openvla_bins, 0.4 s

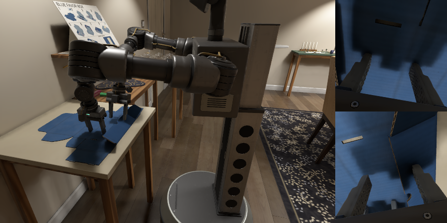R -251 25 978, -10 97 20, 97 14 -20, 63. L -327 86 902, 3 82 57, -97 -12 22, 58. Base. Camera 1242, 1 -90 -43

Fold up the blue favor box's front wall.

143 114 118 129 129 128 138 128 128 128 128 128 128 139 128 128 128
